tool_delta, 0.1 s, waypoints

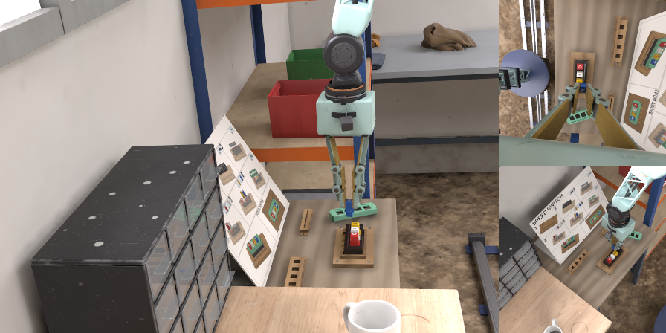R 160 678 1354, -1 100 -2, -97 -1 26, 17. Camera 804, -4 39 92, 99 10 0

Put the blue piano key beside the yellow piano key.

R480491538501497491491
